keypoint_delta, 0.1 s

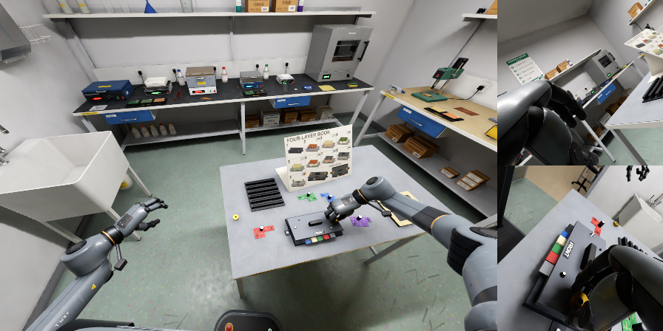R 391 695 362, 0 100 -1, -100 0 -9, 21, tips 17 28 124, 25 66 125, 6 66 126, -13 40 67. L -342 579 323, 30 77 57, -35 64 -68, 46, tips 17 -15 123, 26 -78 125, 6 -78 125, -13 -40 67. Base. Head 3 45. Camera 750, 0 70 71, 100 0 0

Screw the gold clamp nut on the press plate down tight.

R501501499484499499515499502t501515495i499493498m500492496r500500499 L500500500499502496502497503t500500500i500500500m500500500r500499500 B500500500 E499500
